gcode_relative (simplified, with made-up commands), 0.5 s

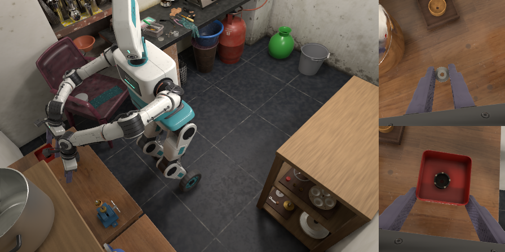R 627 -78 930, 49 2 -87, 5 -100 0, 90. L 635 138 938, 38 -8 -92, -20 -98 0, 25. Base. Camera 516 990 2040, -36 -50 -79, -77 64 -5

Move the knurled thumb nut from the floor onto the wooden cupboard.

T1 G91 G1 X10.6 Y6.7 Z-46.3 A0.0 B0.1 C-0.5 S86.7
T2 G91 G1 X14.5 Y-7.2 Z-56.0 A0.0 B0.2 C-4.2 S0.1
M100 (base) 0.3 0.0 0.0
